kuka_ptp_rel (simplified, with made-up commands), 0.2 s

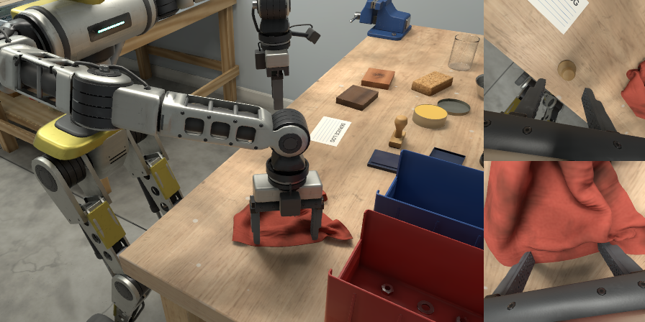R joints 90 6 -109 40 -79 78 -94, 602 -110 14, 3 -5 -100, 80 60 0, 94. L joints 109 45 -105 109 -81 80 -84, 431 165 120, 8 -3 -100, 55 -83 7, 55. Torso joints 412. Camera 850 -600 569, -46 67 -58, 84 55 -3

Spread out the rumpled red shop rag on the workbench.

R: PTP_REL {A1 -0.26, A2 -2.06, A3 0.28, A4 -1.22, A5 -0.63, A6 -0.24, A7 -6.73}
R: GRIP(94.0)
L: GRIP(55.5)
